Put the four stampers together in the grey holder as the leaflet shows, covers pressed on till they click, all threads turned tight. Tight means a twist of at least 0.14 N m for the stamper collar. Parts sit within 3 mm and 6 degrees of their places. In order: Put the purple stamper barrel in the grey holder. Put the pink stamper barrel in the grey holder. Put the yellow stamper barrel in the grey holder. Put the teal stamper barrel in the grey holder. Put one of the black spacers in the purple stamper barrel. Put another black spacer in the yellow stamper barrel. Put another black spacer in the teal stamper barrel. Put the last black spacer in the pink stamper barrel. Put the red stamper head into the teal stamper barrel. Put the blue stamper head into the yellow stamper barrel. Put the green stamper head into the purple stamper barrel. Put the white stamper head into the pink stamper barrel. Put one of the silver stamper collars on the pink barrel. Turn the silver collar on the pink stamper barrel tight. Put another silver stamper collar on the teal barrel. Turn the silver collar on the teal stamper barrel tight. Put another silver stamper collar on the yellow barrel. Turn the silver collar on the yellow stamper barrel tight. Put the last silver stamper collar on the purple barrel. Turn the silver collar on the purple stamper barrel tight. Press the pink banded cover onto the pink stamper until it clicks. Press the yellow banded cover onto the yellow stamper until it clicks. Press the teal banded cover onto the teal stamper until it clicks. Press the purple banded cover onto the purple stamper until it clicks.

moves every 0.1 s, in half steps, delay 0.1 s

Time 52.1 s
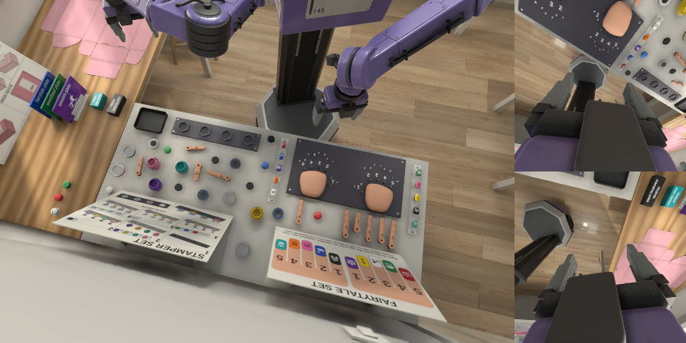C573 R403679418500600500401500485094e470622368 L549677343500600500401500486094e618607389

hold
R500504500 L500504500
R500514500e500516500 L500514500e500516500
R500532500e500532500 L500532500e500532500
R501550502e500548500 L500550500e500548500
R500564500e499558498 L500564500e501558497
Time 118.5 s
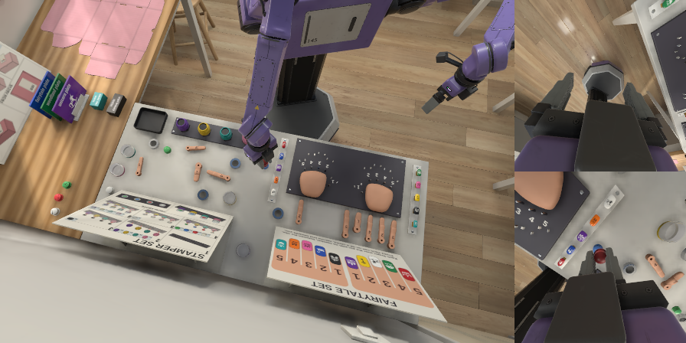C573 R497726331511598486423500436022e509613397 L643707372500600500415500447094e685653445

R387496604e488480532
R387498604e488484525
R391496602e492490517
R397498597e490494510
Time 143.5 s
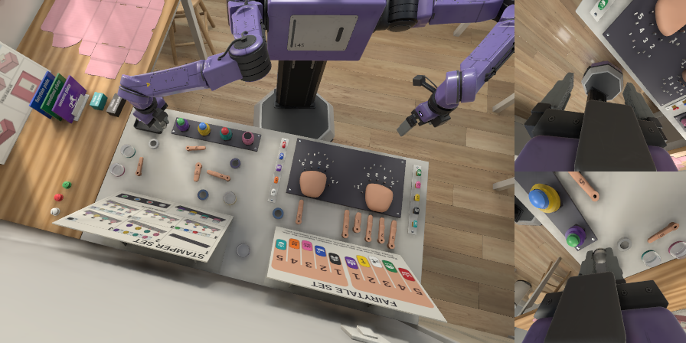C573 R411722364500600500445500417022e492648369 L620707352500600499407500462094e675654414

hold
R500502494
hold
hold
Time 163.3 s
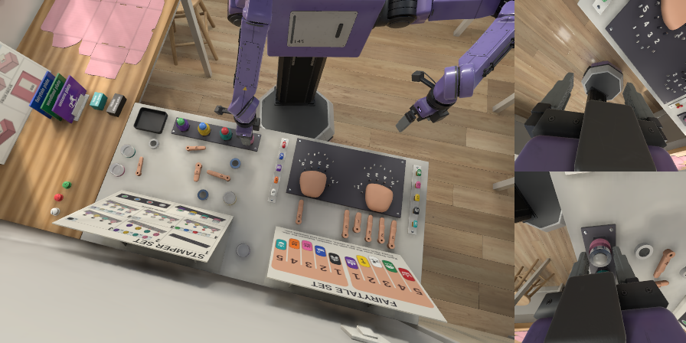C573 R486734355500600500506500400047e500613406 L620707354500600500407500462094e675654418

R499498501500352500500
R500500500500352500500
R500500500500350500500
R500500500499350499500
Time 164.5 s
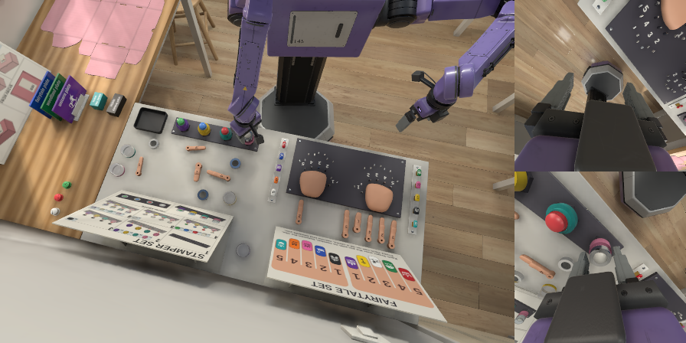C573 R486734355500600501560500580047e501613406 L620707354500600500407500462094e675654418

R500498500499350499500
R499500501500350500500
R499500501500352500500
R500500500500360500500
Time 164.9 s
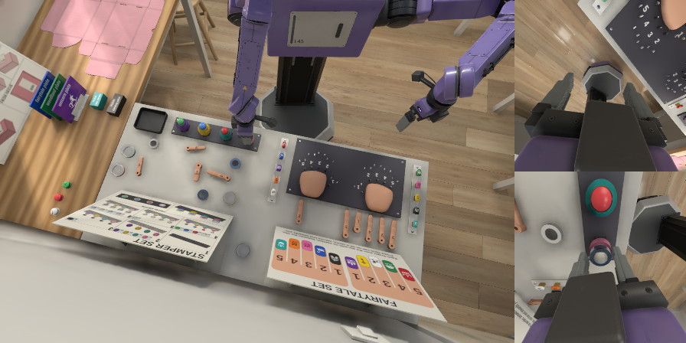C573 R486733356500600500483500599047e501613406 L620707354500600500407500462094e675654418

R500500500501398499500
R500500500501440499500
hold
R500500500500492500500
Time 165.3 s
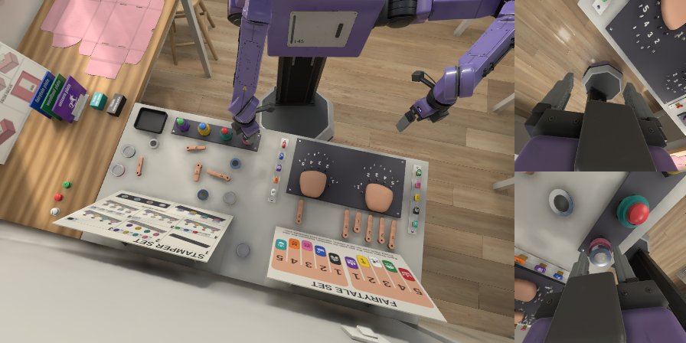C573 R486733355500600500442500581047e500613406 L620707354500600500407500462094e675654418

hold
hold
R500500500500500500460
R500500500500500500460
R500500500500500500462
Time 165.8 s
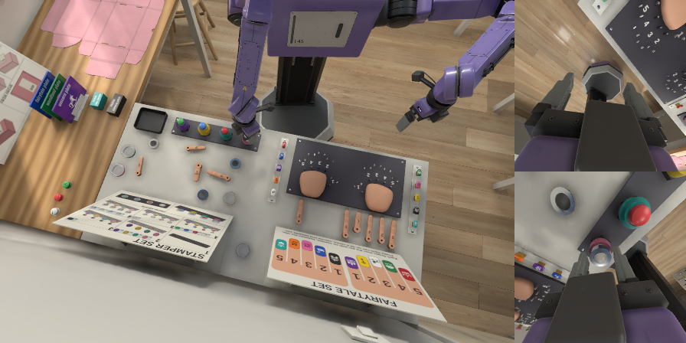C573 R486733355500600500441500581038e501613406 L620707354500600500407500462094e675654418

hold
R500500500500526500500
R500500500500570500500e528508500
R500500500500612500500e528508500
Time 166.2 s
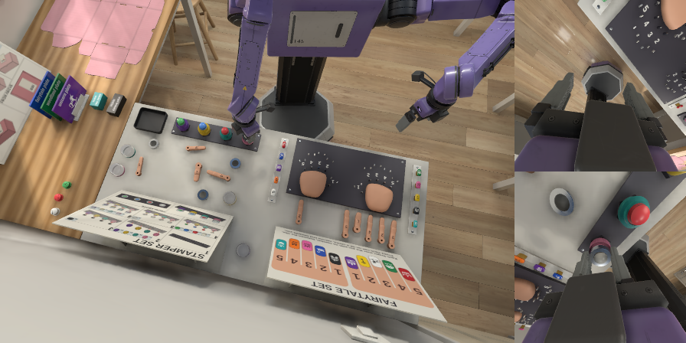C573 R486733355500600500451500587038e502614406 L620707354500600500407500462094e675654418

R500500500500636500500e517504500
R500500500501646501500e507502501
R500500500500650500500e500500500
R500500500501650501500e500500500
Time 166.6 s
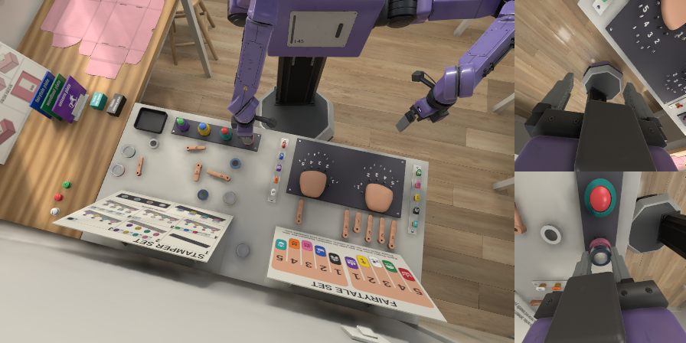C573 R486733355500600500525499597038e504614406 L620708354500600500407500462094e675654418

R499500501500652500500e497500500
R499500501501650501500e500500500
R499500501500652500500e499500501
R500502500501652501500e500500500
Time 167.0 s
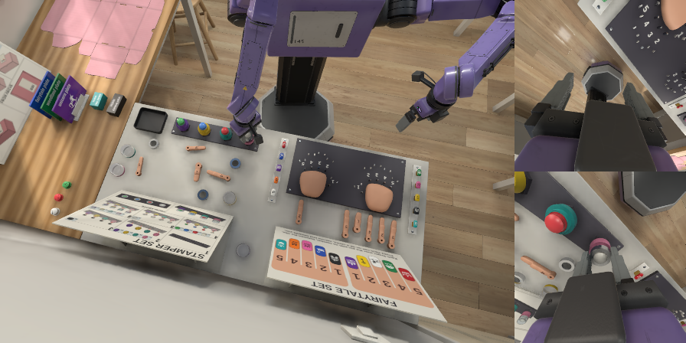C573 R486734355501600500583499556038e504614406 L620708354500600500407500462094e675654418

R500502500501652501500e500500500
R501502501501652501500e501500499
R501502501501650501500e500500500
R501502501500652500500e501500499
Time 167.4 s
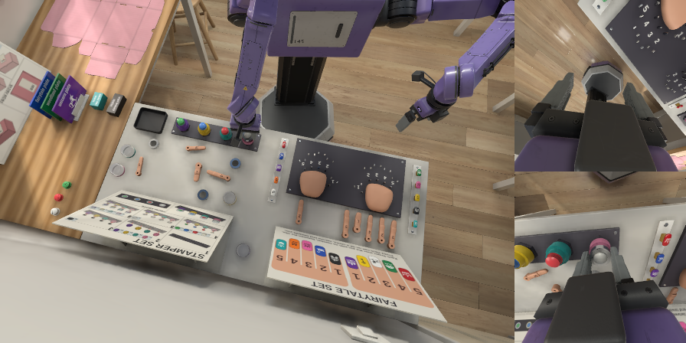C573 R486734355500600500597500477038e504614406 L620707354500600500407500462094e675654418

R501502501500652500500e499500499
R500502500500652500500e499500499
R500502500501652499500e497500497
R500502500501650499500e501502499
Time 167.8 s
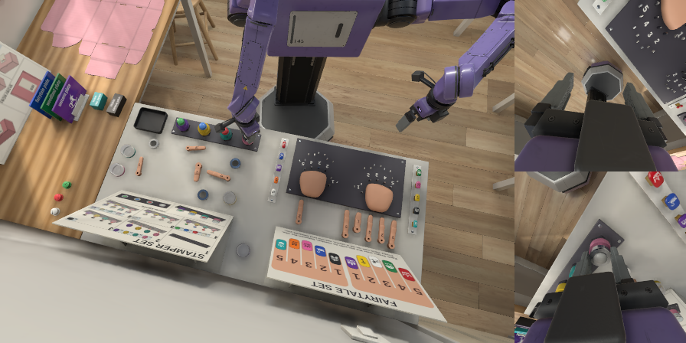C573 R486734355500600500549500413038e504614406 L620707354500600500407500462094e675654418

R500502500501652499500e499500499
R500502500501652501500e501502499
R500502500501652501500e496500499
R500502500500650500500e500500497
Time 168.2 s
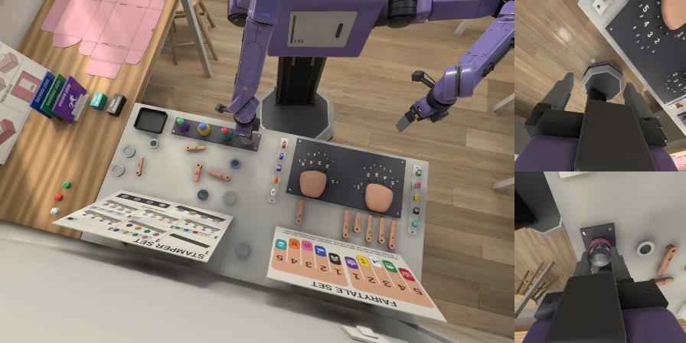C573 R486734355500600500459500409038e505614406 L620707354500600500407500462094e675654418

R500502500500650500500e496498499
R500502500500652500500e500500497
R500502500501652499500e496500499
R500502500500652500500e500502497
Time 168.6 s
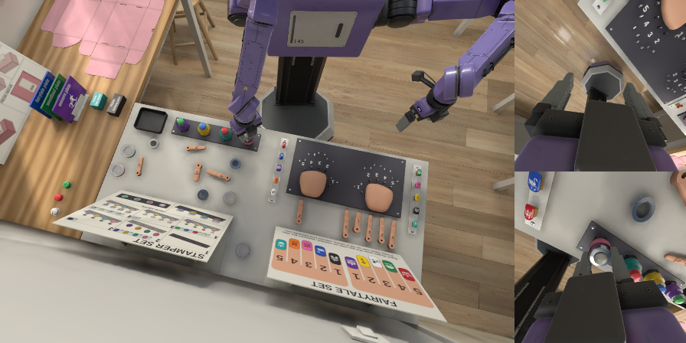C573 R486734355500600500405500468038e504614406 L620707354500600500407500462094e675654418

R500502500500652500500e496500499
R500502500500628500500e496500499
R500502500500588500500
R500502500500548500510
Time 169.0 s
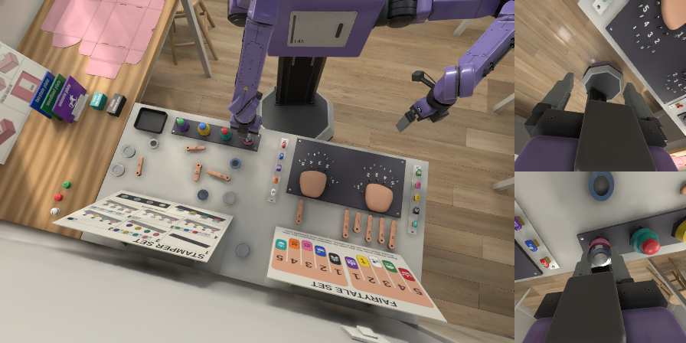C573 R486734356500600500406500534038e504614406 L620708354500600500407500462094e675654418

R500502500500522500509
R500502500500486500500
R500500500500442500500e493498499
R500498500501400499500e494498500
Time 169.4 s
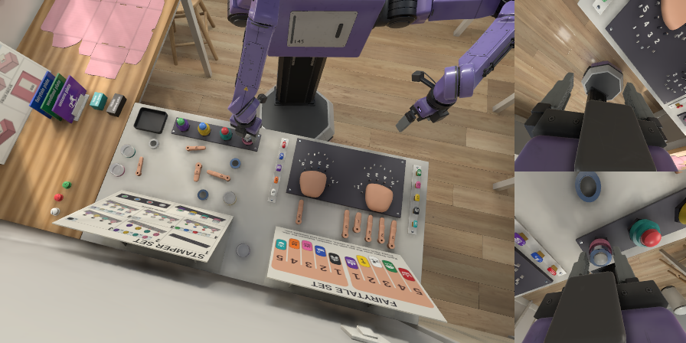C573 R486734355500600500408500538047e504615406 L620708354500600500407500462094e675654418

R500498500501372499500e489496500
R500498500500360497500e479494498
R500500500499354499500
R500500500499352499500
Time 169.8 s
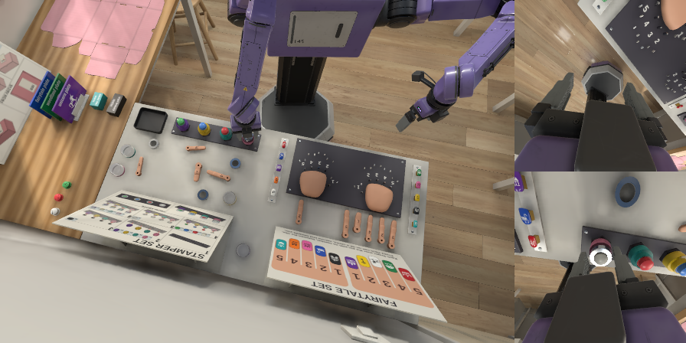C573 R486734356500600500405501468047e502614405 L620707354500600500407500462094e675654418

R500500500500352500500
R500500500500354500500
R500500500500354500500
R500500500500354500500
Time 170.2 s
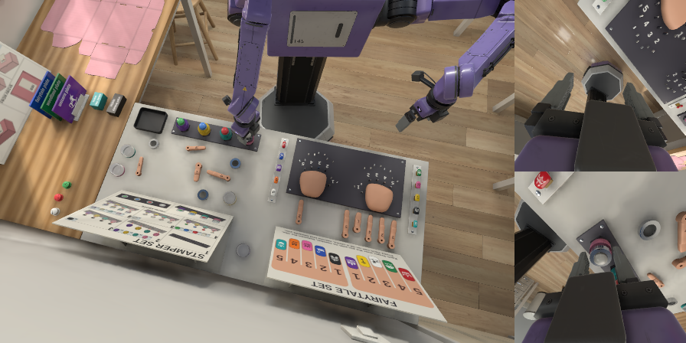C573 R486734356500600501449501414047e500613405 L620707354500600500407500462094e675654418

R499500501499352499500
R499500501499352499500
R500500500499352499500
R500500500500354500500
